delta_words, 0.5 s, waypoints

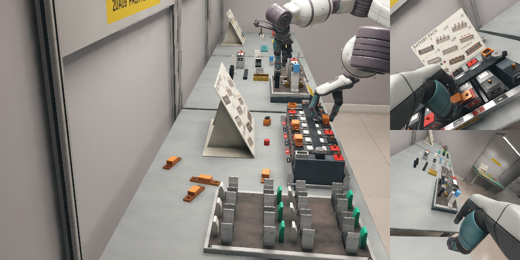R 384 433 1985, 0 100 0, 54 0 84, 25, tips 21 26 153, 22 89 154, 8 54 93. L 491 553 1613, -1 100 -1, 99 1 -13, 20, tips 21 -37 153, 34 -77 154, 8 -78 154. Base. Camera 660, 0 35 94, 100 0 0

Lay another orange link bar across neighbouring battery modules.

R right 0 close 1t500500500i499500500m500501500 L up 1 tipaway 0 open 2t500501500i500499500m500499500 B500500500
